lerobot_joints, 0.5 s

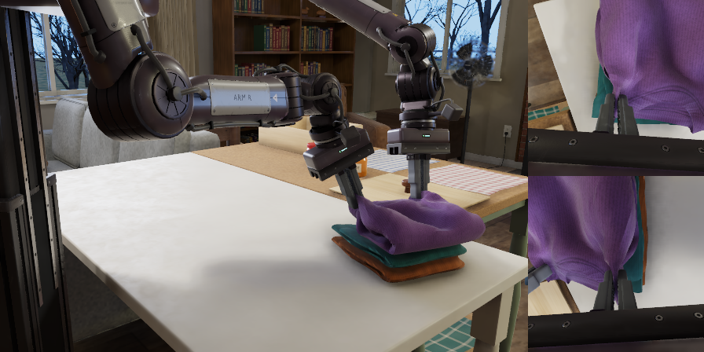R joints 15 -6 -56 76 22 -71 105, 467 119 101, 38 9 -92, -86 -33 -39, 5. L joints 76 21 -114 49 -50 19 54, 598 168 100, 2 -25 -97, -95 -32 7, 5. Torso joints 856. Base. Camera 297 -720 367, 0 97 -26, 100 0 0
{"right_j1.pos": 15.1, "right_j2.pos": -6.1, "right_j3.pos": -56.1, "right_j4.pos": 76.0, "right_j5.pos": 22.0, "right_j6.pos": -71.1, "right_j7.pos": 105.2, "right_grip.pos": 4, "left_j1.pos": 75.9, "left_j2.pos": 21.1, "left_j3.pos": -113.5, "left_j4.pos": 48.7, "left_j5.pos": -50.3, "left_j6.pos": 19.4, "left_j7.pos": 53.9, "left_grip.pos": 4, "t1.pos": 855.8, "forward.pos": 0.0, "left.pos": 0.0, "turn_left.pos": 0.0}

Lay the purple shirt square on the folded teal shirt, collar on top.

{"right_j1.pos": 15.7, "right_j2.pos": -6.3, "right_j3.pos": -57.0, "right_j4.pos": 72.4, "right_j5.pos": 18.1, "right_j6.pos": -68.5, "right_j7.pos": 110.1, "right_grip.pos": 3, "left_j1.pos": 73.7, "left_j2.pos": 18.8, "left_j3.pos": -114.8, "left_j4.pos": 43.6, "left_j5.pos": -49.1, "left_j6.pos": 21.1, "left_j7.pos": 52.5, "left_grip.pos": 2, "t1.pos": 856.6, "forward.pos": 0.0, "left.pos": 0.1, "turn_left.pos": 0.0}
